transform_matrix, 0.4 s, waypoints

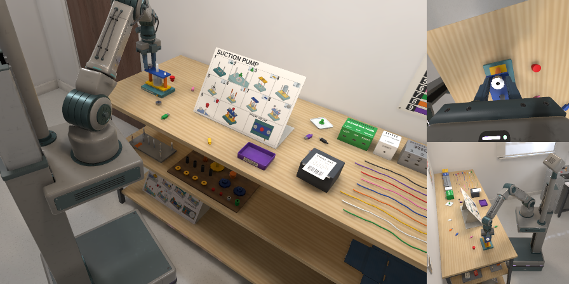R 474 434 120, -1 0 -100, 98 18 -1, 35. Base. Camera -116 -840 751, 49 61 -62, 81 -58 7
matrix: -0.179 0.984 -0.010 0.474 0.984 0.179 -0.002 0.434 0.000 -0.010 -1.000 0.120; gripper: 0.035
base: 0.000 0.000 0.000

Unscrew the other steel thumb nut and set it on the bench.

matrix: 0.690 0.723 -0.018 0.475 0.724 -0.690 -0.003 0.433 -0.015 -0.011 -1.000 0.120
